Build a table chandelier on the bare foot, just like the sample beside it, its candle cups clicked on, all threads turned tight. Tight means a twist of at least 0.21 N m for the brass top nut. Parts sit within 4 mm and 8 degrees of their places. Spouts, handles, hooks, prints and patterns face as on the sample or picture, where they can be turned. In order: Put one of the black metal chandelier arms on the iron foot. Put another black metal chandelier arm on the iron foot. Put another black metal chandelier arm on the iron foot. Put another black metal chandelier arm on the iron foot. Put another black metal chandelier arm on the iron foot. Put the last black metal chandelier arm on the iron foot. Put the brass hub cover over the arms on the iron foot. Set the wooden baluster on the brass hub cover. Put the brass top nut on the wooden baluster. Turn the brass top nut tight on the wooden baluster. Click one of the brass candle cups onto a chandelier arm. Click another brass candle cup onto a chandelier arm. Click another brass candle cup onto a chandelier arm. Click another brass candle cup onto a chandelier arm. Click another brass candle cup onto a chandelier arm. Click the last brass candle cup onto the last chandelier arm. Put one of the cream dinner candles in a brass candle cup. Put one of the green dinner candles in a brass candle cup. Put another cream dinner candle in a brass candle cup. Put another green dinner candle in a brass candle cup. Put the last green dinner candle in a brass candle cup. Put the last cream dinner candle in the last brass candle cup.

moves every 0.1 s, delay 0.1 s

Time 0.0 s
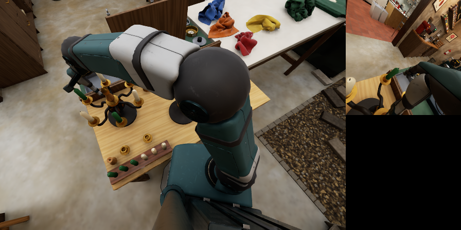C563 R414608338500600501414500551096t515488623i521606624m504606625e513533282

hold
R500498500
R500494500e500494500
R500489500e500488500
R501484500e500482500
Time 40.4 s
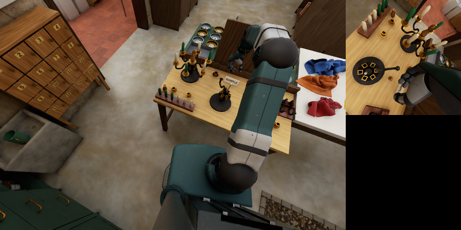C563 R601654409545584471450551570025t515527624i524566625m506567625e570561329

R518497499507527503500
R518498499507527503500
R518499499508527504500
R518501498508527504500
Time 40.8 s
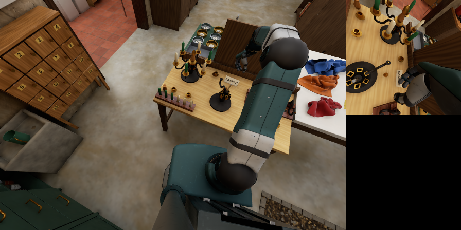C563 R608653409527590465481541589025t515527624i524566625m506567625e574559327

R518502498508527504500
R519503498508526505500
R518504497509526505500
R518505497509526505500
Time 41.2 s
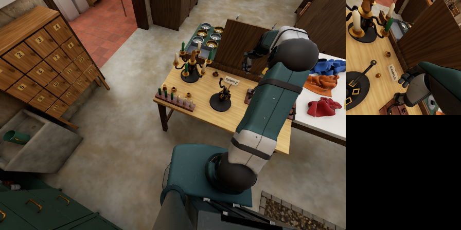C563 R615655408506595470517529594025t515527624i524566625m506567625e578558324

R518504497509526505500
R518505497510526506500
R517506496510526506500
R517507496510525506500
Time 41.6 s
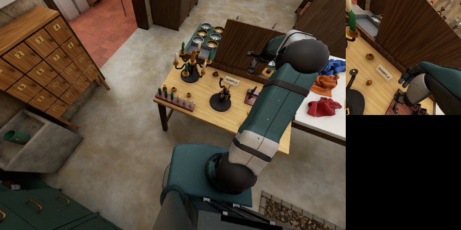C563 R622657408488598485551519584025t515527624i524566625m506567625e581557321

R517507496511525507500
R517508496511525507500
R516508495512525507500
R516509495512525508500
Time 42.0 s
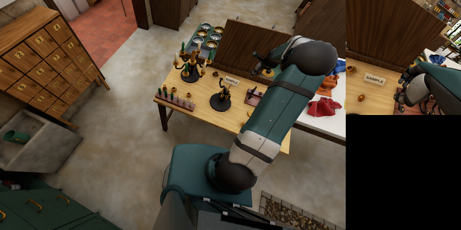C563 R629661407475596509577514562025t515527624i524566625m506567625e584557319

R516509495512524508500
R516510495513524508500
R515511495513523509500
R514512496514523509500
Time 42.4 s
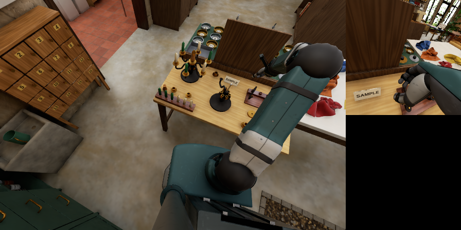C563 R635665407471588537593516533025t515527624i524566625m506567625e587558319

R514512495514523509500
R514512495515522510500
R513514496515522510500
R512515496516521510500
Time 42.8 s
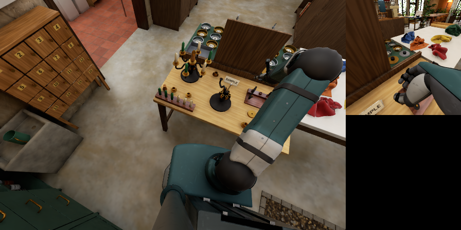C563 R641670406476573565596527505025t515527624i524566625m506567625e591561319

R513517496515520510500
R518527496511515507500
R521537497506509504500
R518542498502505502500
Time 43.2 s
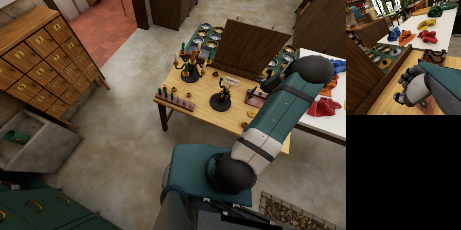C563 R648681406485558580592538489025t515527624i524566625m506567625e596572322

R512540498
R507529497
R503517498
R501508499500500500500
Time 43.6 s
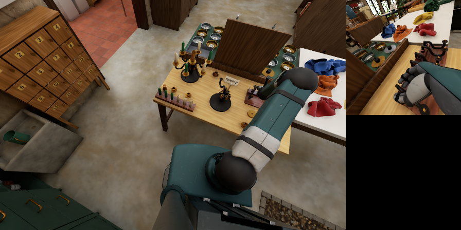C563 R652694405487558580591539487025t515527624i524566625m506567625e599583325

hold
hold
R500500499
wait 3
R500503500
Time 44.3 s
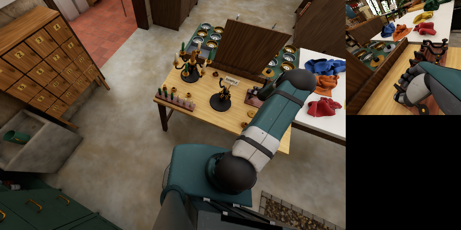C563 R652695405487558580591538487025t515527624i524566625m506567625e600583325

R500507500
R500513500
R500516501
R500513501
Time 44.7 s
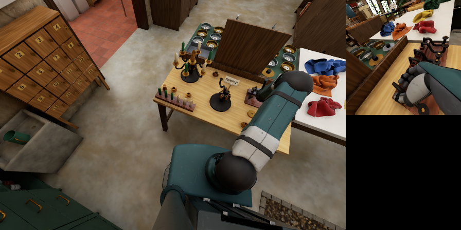C563 R652699405487558580591539487025t515527624i524566625m506567625e600586326

R500508500
R500504499
hold
R500500500
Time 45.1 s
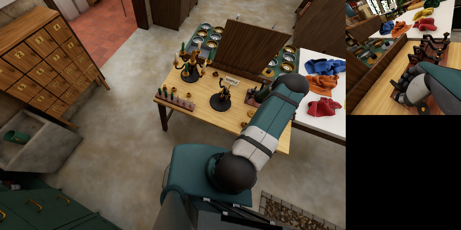C563 R652702405487558580591538487025t515527624i524566625m506567625e601590326

hold
R500500500t500504500i500497500m500495500
hold
Rt500504500i500497501m500495500
Rt500504500i500497500m500500499
Rt499504500i500495500m500501499
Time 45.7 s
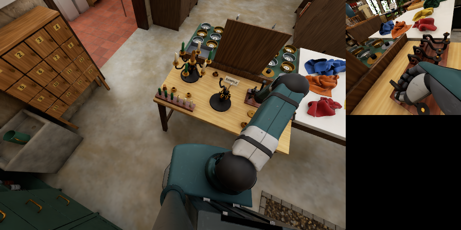C563 R652702405487558580591538487017t516532624i524563625m506564626e601590326

Rt499504500i500495500
Rt500504500i500495500
Rt500502499i499499499m500499499
Rt501508497i499496498m500496499
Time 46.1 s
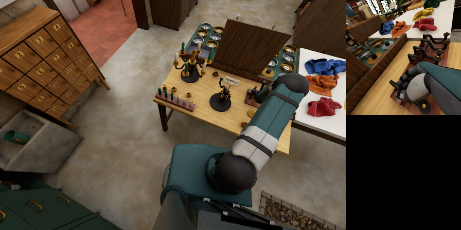C563 R652702405487558580591538487013t515534625i524559626m506565625e601590326

Rt502514495i498494498m500493498
Rt502515494i498492497m500492497
Rt501513495i498491497m499492497
Ri498489496m499492497
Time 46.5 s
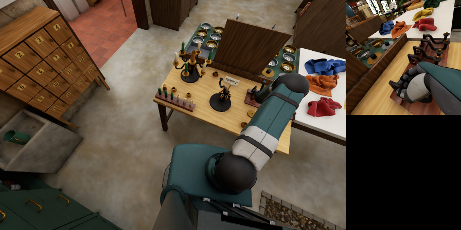C563 R652702405487558580591538487007t515539622i523560625m506563625e601590326

hold
hold
R499494500
R498487500
